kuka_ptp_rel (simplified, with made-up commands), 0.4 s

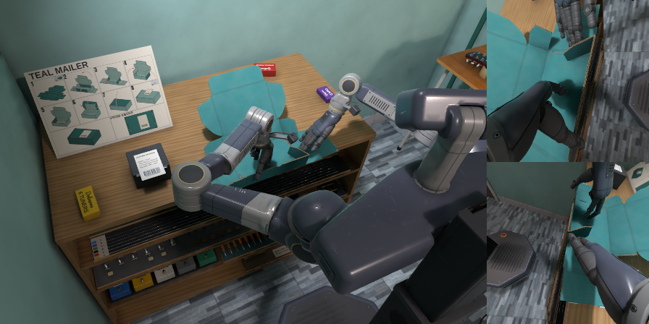R joints 33 69 -69 75 89 -94 -32, 473 -124 866, -32 -17 -93, 20 95 -25, 27, tips 56 104 74, 26 142 99, 4 151 106, -17 140 104, -40 123 85. L joints 38 91 -93 91 87 -72 11, 478 129 870, -28 27 -92, -68 62 38, 96, tips 15 12 123, 24 -106 124, 6 -109 125, -10 -40 66, -22 -39 60. Torso joints 499. Base. Camera -250 533 1839, 60 -28 -75, -41 -91 1

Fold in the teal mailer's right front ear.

R: PTP_REL {A1 -12.54, A2 3.74, A3 0.75, A4 -14.10, A5 4.26, A6 -6.43, A7 -2.92}
R: GRIP(27.9)
L: PTP_REL {A1 -0.03, A2 0.07, A3 0.02, A4 0.17, A5 -0.04, A6 -0.03, A7 0.20}
L: GRIP(95.8)
L: SET_middle({middle_x 0.3, middle_y 2.5, middle_z 1.5})
